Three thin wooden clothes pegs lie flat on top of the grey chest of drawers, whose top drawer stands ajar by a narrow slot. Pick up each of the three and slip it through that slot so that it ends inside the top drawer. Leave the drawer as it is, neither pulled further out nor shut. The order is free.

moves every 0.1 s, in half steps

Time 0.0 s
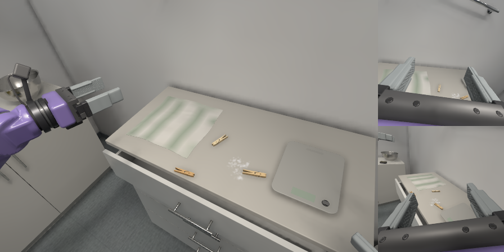C542 R559575282463507593587468537094e574607155 L449562358574507567567490427094e347609296

L500500500500500500460
L507508503498500504460
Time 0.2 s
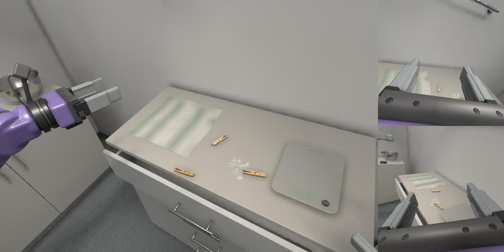C542 R559575282463507593587468537094e574607155 L449562358574507567567490427062e347609296

L518522510494502509464
L541546519488504518500
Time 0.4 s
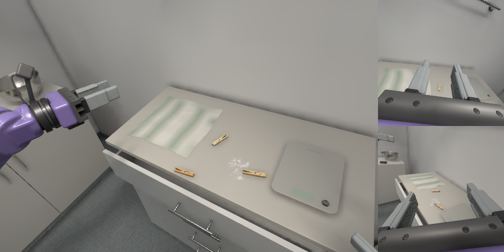C542 R559575282463507593587468537094e574607155 L451564359574510567567491427041e347608297

L563572531484504523500
L583592539481506529500
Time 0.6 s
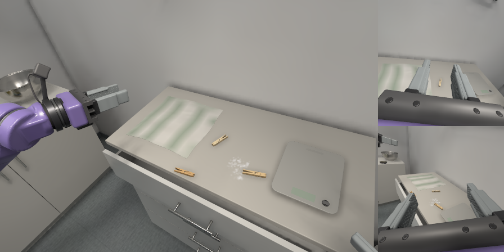C542 R559575282463507593587468537094e574607155 L454567360574515565567491426041e348604299

L593604544479506530500
L596610545480506532500
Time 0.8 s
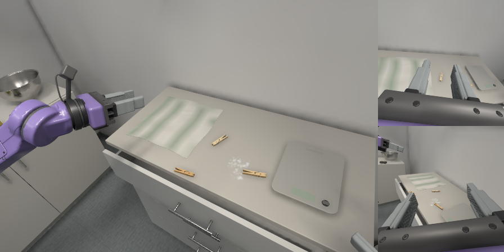C542 R559575282463507593587468537094e574607155 L463577364573527562566493425041e350597302

L599612545479506530500e560404556
L597614546479506530500
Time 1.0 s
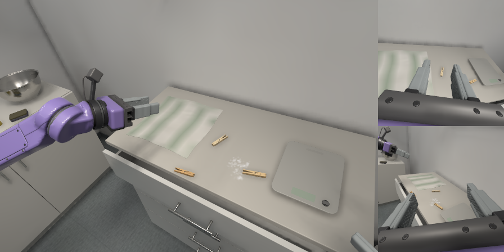C542 R559575282463507593587468537094e574607155 L468583367572534560566494425041e354589306

L599614545479506530500
L598614544479506530500
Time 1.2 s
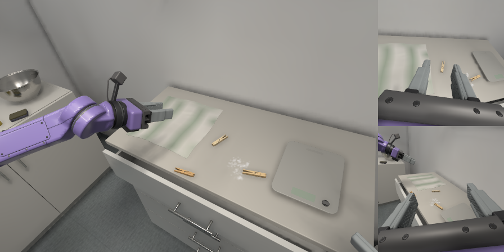C542 R559575282463507593587468537094e574607155 L476592371570543557565495424041e360583311

L598614544480506532500
L595614543480504532500
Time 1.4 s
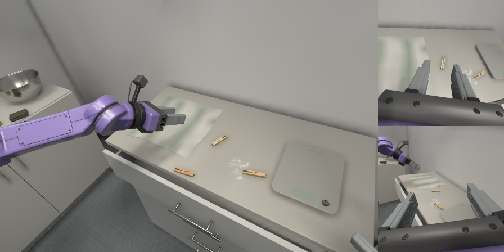C542 R559575282463507593587468537094e574607155 L485603375566554552564497423041e368577315

L595614543480506532500
L595614543479506530500
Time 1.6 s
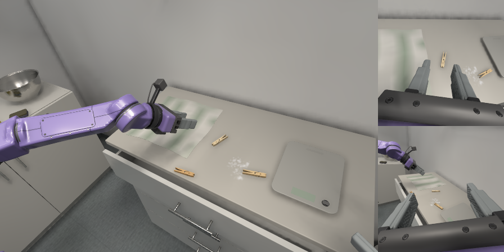C542 R559575282463507593587468537094e574607155 L492612379561562548563498422041e378573320

L593614544479506530500
L588612540479506530500
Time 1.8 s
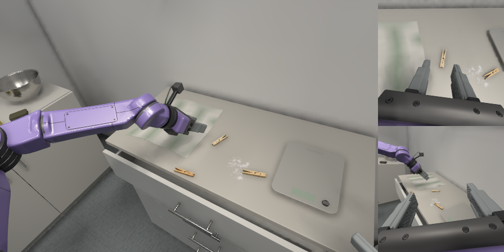C542 R559575282463507593587468537094e574607155 L497618381558568545562498422041e389572324

L582608537479506530500
L566592528481506529500
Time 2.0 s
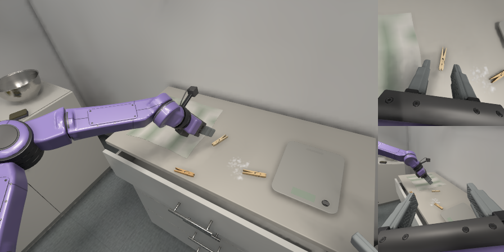C542 R559575282463507593587468537094e574607155 L505629385551577539561499421041e400573326

L548570519483504525500
L528546510488504518500
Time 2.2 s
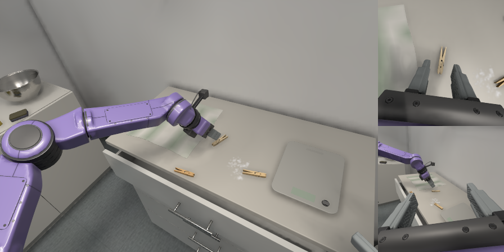C542 R559575282463507593587468537094e574607155 L509635387546582534560500420041e409576328

L512524504492502510500
hold
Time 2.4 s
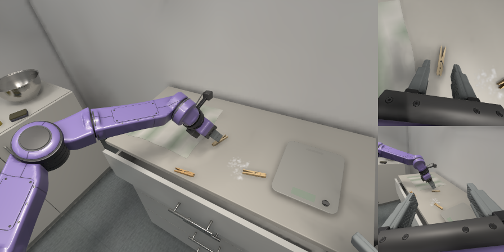C542 R559575282463507593587468537094e574607155 L510636387544584532559500420041e413577328

hold
hold
hold
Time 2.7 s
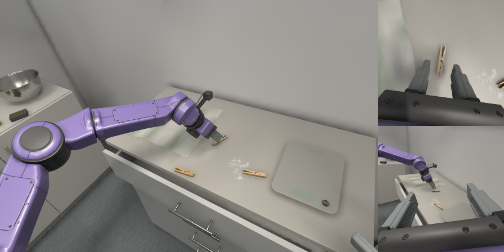C542 R559575282463507593587468537094e574607155 L510637387544584532559500420041e414577328

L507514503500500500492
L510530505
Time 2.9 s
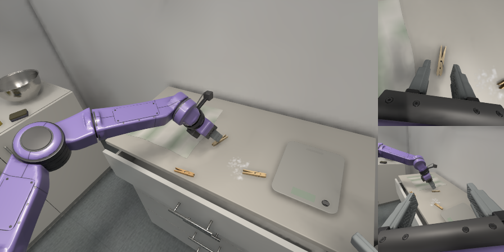C542 R559575282463507593587468537094e574607155 L510637387544584532559500420040e414577328

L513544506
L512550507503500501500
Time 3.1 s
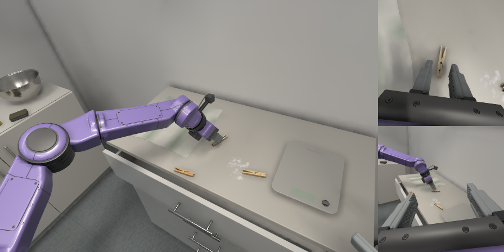C542 R559575282463507593587468537094e574607155 L511640387544584532559500419033e416579328

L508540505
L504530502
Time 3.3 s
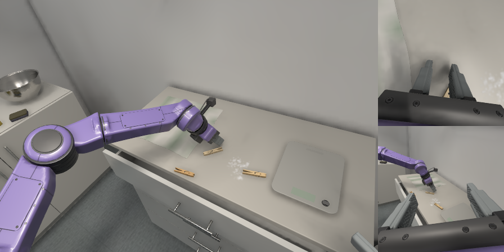C542 R559575282463507593587468537094e574607155 L512644388544584533559500420033e417581329

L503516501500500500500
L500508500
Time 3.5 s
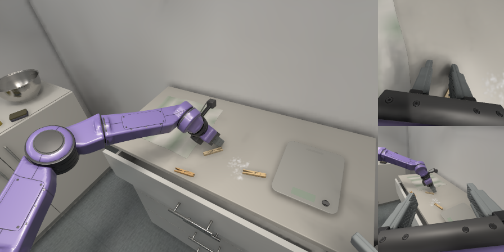C542 R559575282463507593587468537094e574607155 L512645388544584533559501420033e417581329

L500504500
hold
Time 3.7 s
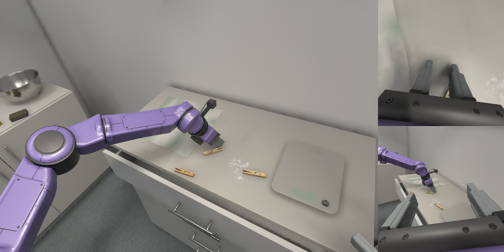C542 R559575282463507593587468537094e574607155 L512646388544584533559500420033e417582329

hold
hold
L499482498500508500508
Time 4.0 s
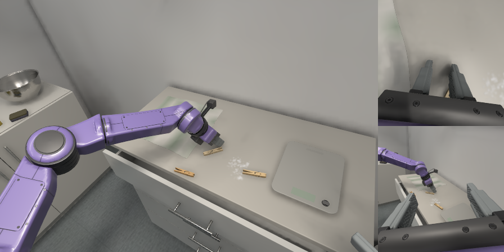C542 R559575282463507593587468537094e574607155 L512646388544584533559500419033e417582329

L496462493500516500500
L481432479500526500500
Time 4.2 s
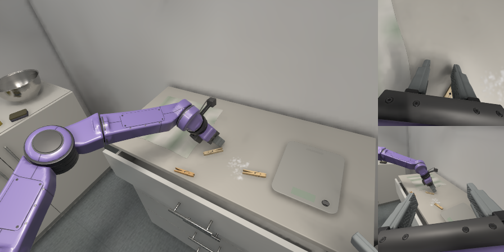C542 R559575282463507593587468537094e574607155 L512643388545584531556500417041e417581329

L464414459500534500500
L442428440500538500500
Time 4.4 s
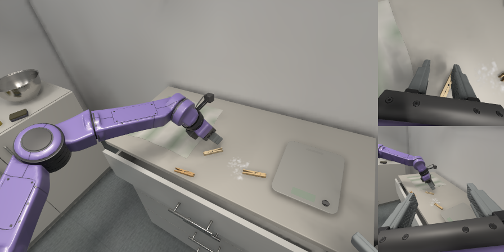C542 R559575282463507593587468537094e574607155 L509636385547584527548501412041e413579329

L434460428499540498500
L445496438498538501500
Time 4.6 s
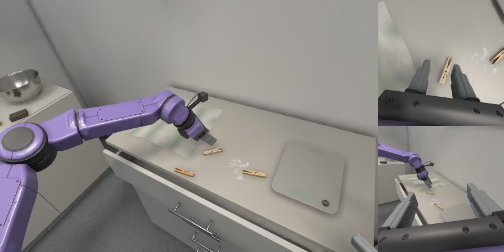C542 R559575282463507593587468537094e574607155 L504633379550584522539501408041e405577328

L468520459498532501500
L487522477498522501500
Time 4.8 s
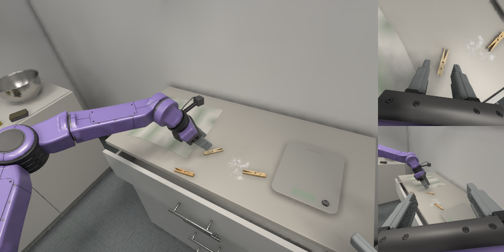C542 R559575282463507593587468537094e574607155 L502635376552584517531500405041e400578328

hold
hold
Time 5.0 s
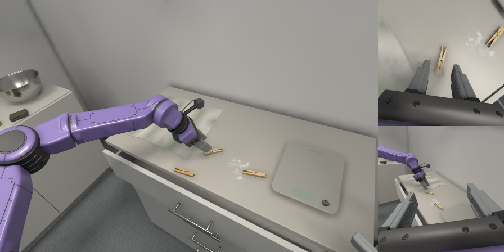C542 R559575282463507593587468537094e574607155 L502636375552584515528500404041e399579328

hold
hold
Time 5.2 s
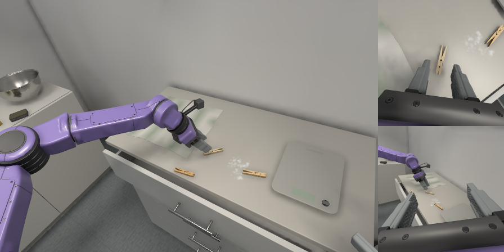C542 R559575282463507593587468537094e574607155 L501636375552584515527500404041e399579328

hold
L507516503500504500492
L512534504500508500500
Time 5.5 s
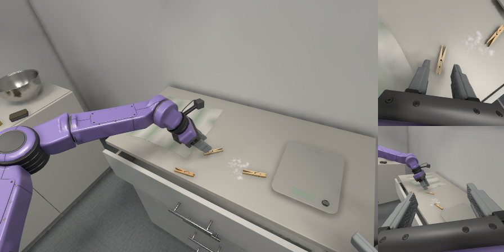C542 R559575282463507593587468537094e574607155 L502636375552584515527500404034e399580328

L515548505500512500500
L515552505500512500500
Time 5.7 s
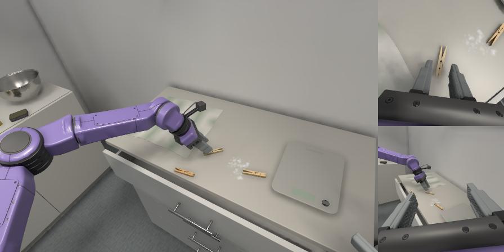C542 R559575282463507593587468537094e574607155 L503640375553584513524500403033e401581329

L511544502
L507532500
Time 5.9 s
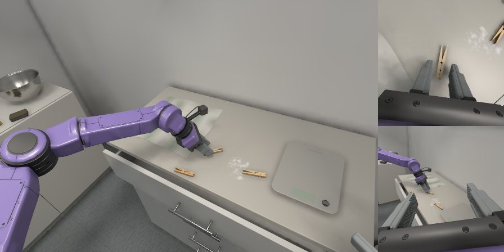C542 R559575282463507593587468537094e574607155 L504644376553584511521500402033e402583330

L503518501
hold
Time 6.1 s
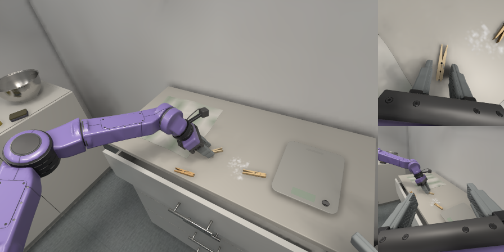C542 R559575282463507593587468537094e574607155 L504646376553584511521500402033e403584330

hold
hold
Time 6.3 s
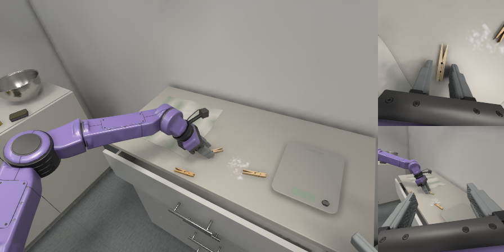C542 R559575282463507593587468537094e574607155 L504646376553584511521500402033e403585330

hold
L500500500500500500467
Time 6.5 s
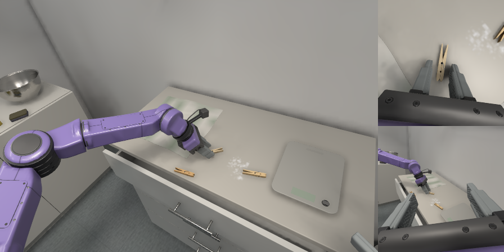C542 R559575282463507593587468537094e574607155 L504646376553584511521500402033e403585330

hold
hold
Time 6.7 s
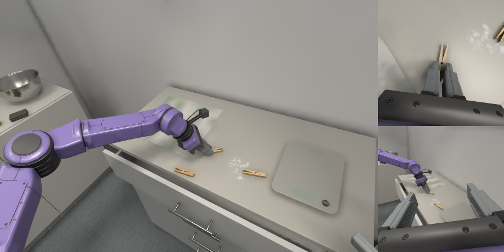C542 R559575282463507593587468537094e574607155 L504646376553584511521500402012e403585330

hold
L499492498499504503500
L499476496501512509500
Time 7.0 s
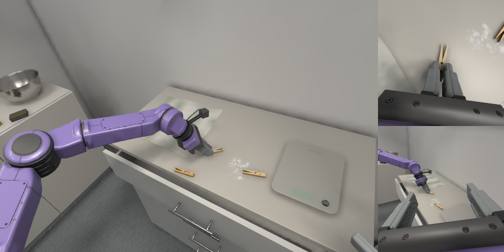C542 R559575282463507593587468537094e574607155 L504646376553584511520500402012e403585330

L501458483503520515500
L503444460504528521500
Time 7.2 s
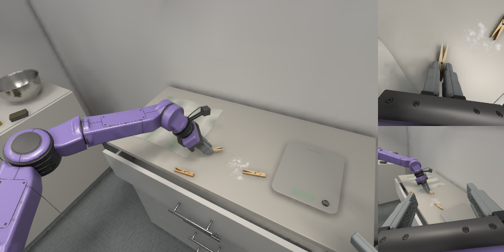C542 R559575282463507593587468537094e574607155 L504642375550586509515502401012e404583330

L503444436505534526500
L503450417504538528500
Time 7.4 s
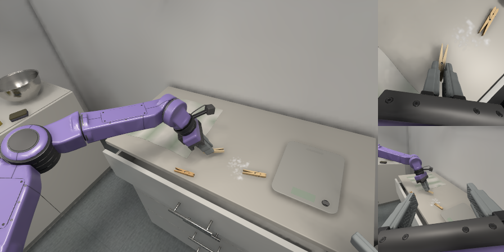C542 R559575282463507593587468537094e574607155 L505638370545589506505504400012e405580329

L504462407505538530500
L503472402505538530500
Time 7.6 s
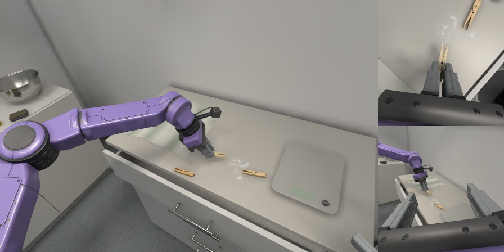C542 R559575282463507593587468537094e574607155 L505635363538593503495505400012e407576328

L505482399505538530500
L507488397505538530500
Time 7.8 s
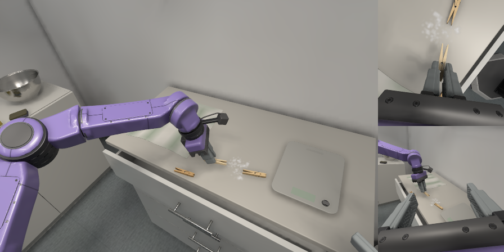C542 R559575282463507593587468537094e574607155 L505634357533595501487506401012e409573327

L509496396505538530500
L510502398505538530500
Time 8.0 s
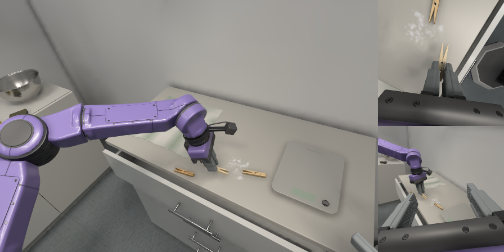C542 R559575282463507593587468537094e574607155 L506633347523597500474506404012e412570325

L510510402504538531500
L511518411504538531500
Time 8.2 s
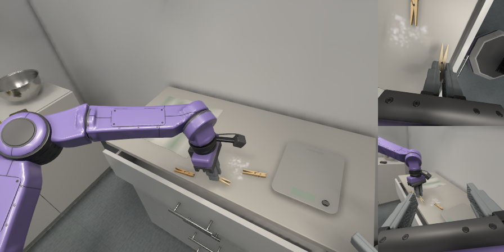C542 R559575282463507593587468537094e574607155 L507634341517599499466505406012e416567324

L511524429504536528500
L510524453505532526500
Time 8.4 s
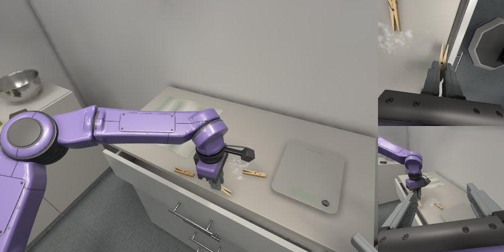C542 R559575282463507593587468537094e574607155 L508635335509600499457503410012e421566322

L510520475503524519500
L505512490
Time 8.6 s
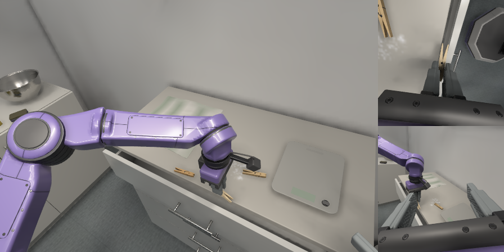C542 R559575282463507593587468537094e574607155 L508637332503600500450501414012e425565321

L502506496501508504500
hold
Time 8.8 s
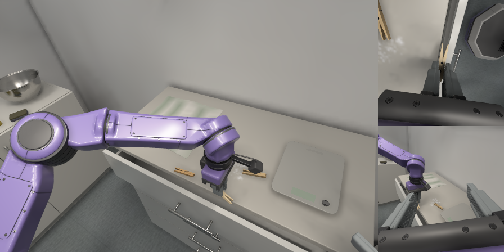C542 R559575282463507593587468537094e574607155 L509638332500600500447500415012e427565321

hold
hold
hold
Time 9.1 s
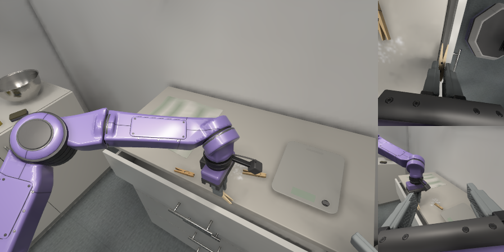C542 R559575282463507593587468537094e574607155 L509638332501600500447500415012e427566321

L500514500501498502500
L499530498
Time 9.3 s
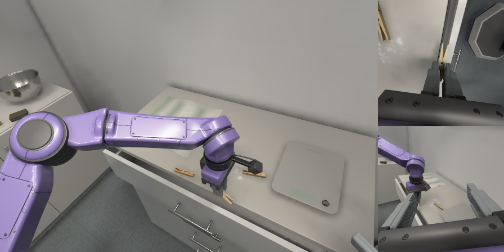C542 R559575282463507593587468537094e574607155 L509638332501600500447500415012e427566321

L501544497503496501500
L501550497
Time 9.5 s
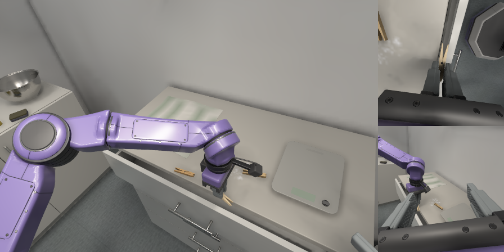C542 R559575282463507593587468537094e574607155 L509641331500600500448500415012e428567321

L500544500
L500534500
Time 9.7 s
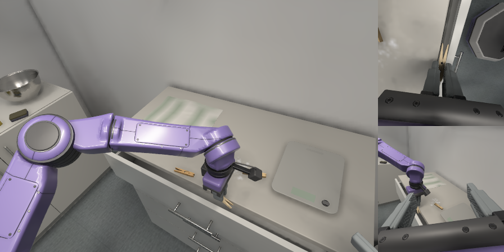C542 R559575282463507593587468537094e574607155 L509645331500600501448501414012e428568322

L500522500
hold
